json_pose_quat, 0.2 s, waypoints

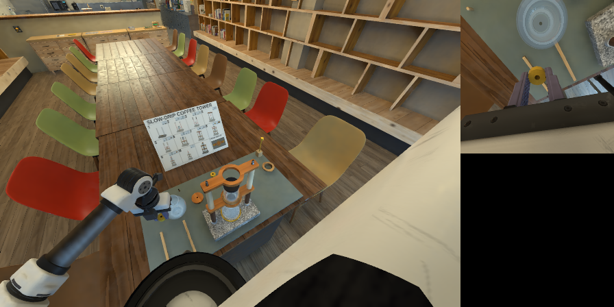R 578 45 880, 0 0 -100, -37 -93 0, 27. Base. Head -32 46. Camera 238 -42 1465, 59 -37 -72, -53 -85 0
{"arm": {"position": [0.578, 0.045, 0.880], "rotation": [0.002, -0.982, 0.188, -0.002], "gripper": 0.027}, "base": [0.000, 0.000, 0.000], "head": [-0.557, 0.806]}

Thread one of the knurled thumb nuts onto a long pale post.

{"arm": {"position": [0.582, 0.009, 0.923], "rotation": [-0.002, -0.991, 0.132, 0.000], "gripper": 0.000}}
